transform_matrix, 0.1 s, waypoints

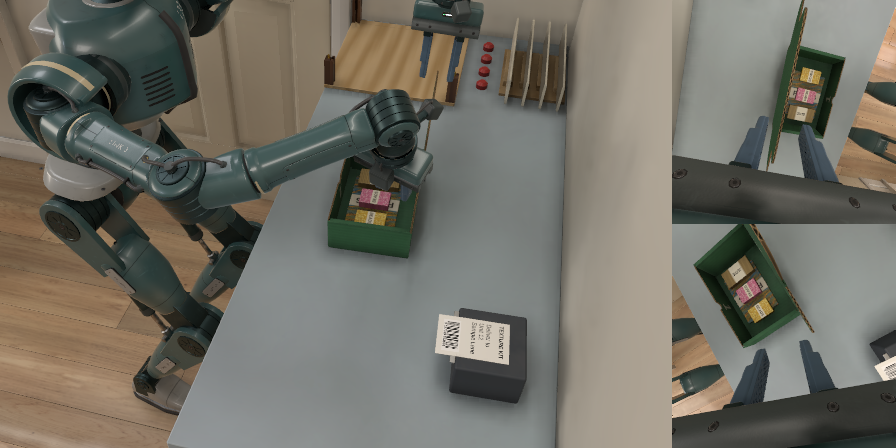R 589 -138 233, -4 36 -93, 97 -21 -12, 36. L 602 79 316, -2 -21 -98, -99 -12 5, 36. Base. Camera 763 -935 995, -22 65 -72, 95 32 0
right matrix: 0.237 0.971 -0.039 0.589 0.909 -0.207 0.361 -0.138 0.343 -0.121 -0.932 0.233; gripper: 0.036
left matrix: 0.133 -0.991 -0.023 0.602 -0.970 -0.125 -0.210 0.079 0.205 0.050 -0.977 0.316; gripper: 0.036
base: 0.000 0.000 0.000

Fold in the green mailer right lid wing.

right matrix: 0.002 0.998 -0.069 0.616 0.908 0.027 0.419 -0.133 0.420 -0.063 -0.905 0.237
left matrix: 0.138 -0.990 -0.014 0.602 -0.969 -0.132 -0.210 0.080 0.206 0.043 -0.978 0.316
base: 0.000 0.000 -0.001
